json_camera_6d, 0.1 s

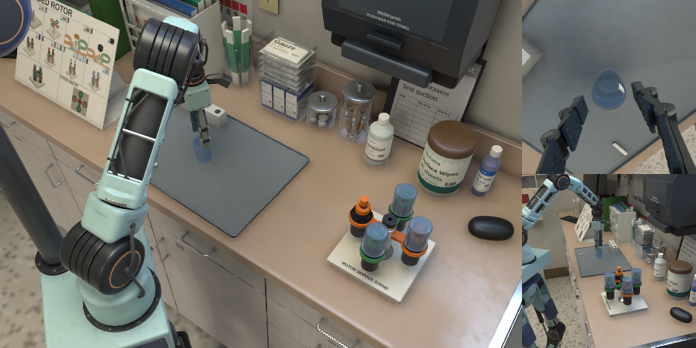R -161 -108 1408, 3 66 75, 38 68 -62, 63. Base. Camera 1077, -3 -66 -75
{"arm": {"position": [-0.161, -0.108, 1.408], "rotation": [0.925, -0.300, 0.234, 0.379, 0.684, -0.623], "gripper": 0.063}, "base": [0.000, 0.000, 0.000]}

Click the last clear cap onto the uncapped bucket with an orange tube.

{"arm": {"position": [-0.161, -0.095, 1.424], "rotation": [0.925, -0.301, 0.234, 0.380, 0.685, -0.622], "gripper": 0.063}, "base": [0.000, 0.000, 0.000]}
